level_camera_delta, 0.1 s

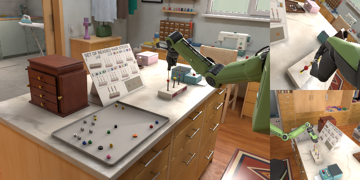R 213 386 1331, 0 100 -1, 19 1 98, 1, tips 18 35 106, 19 57 108, 6 44 65, -10 42 57. Base. Camera 551, 1 36 93, 100 -4 0

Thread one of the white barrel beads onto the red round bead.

R500507500500500500499t500502499i500497498m500500500r500499501 B500500500
